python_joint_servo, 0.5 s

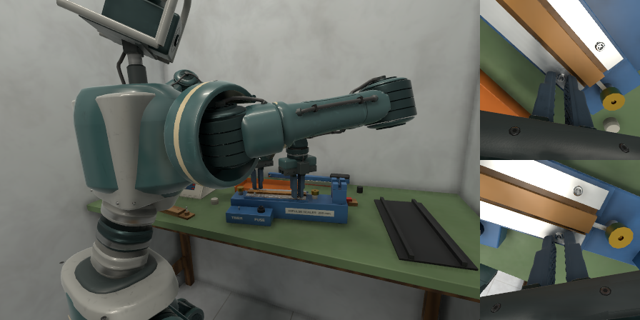R joints 100 40 -109 108 -87 76 8, 434 -157 92, 0 0 -100, 84 -54 0, 12. L joints 117 4 -129 94 -61 55 129, 430 1 91, 0 0 -100, -84 53 0, 12. Torso joints 361. Base. Camera -244 -515 391, 73 64 -23, 65 -76 -6
right.servo_j([1.740, 0.704, -1.896, 1.883, -1.514, 1.327, 0.145])
right.gripper.move(0.012)
left.servo_j([2.034, 0.066, -2.253, 1.647, -1.059, 0.958, 2.257])
left.gripper.move(0.012)
torso.move(0.361)
base.move(0.000, 0.000, 0.000)

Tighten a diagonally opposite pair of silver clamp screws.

right.servo_j([1.735, 0.705, -1.890, 1.875, -1.515, 1.330, -0.173])
left.servo_j([2.066, 0.042, -2.296, 1.650, -0.998, 0.926, 2.537])
